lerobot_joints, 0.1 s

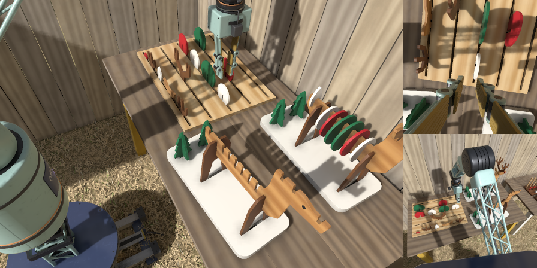R joints -4 41 97 -2 43 -84, 835 51 200, -1 -2 -100, 100 -1 -1, 30. Torso joints 128. Base. Camera 336 -698 875, 31 57 -76, 89 -46 1
{"j1.pos": -4.1, "j2.pos": 41.0, "j3.pos": 96.9, "j4.pos": -1.5, "j5.pos": 42.6, "j6.pos": -84.4, "grip.pos": 17, "t1.pos": 128.1, "forward.pos": 0.0, "left.pos": 0.0, "turn_left.pos": 0.0}

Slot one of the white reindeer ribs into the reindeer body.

{"j1.pos": -6.2, "j2.pos": 43.8, "j3.pos": 95.0, "j4.pos": -0.2, "j5.pos": 41.2, "j6.pos": -82.8, "grip.pos": 17, "t1.pos": 128.0, "forward.pos": 0.0, "left.pos": 0.0, "turn_left.pos": 0.0}
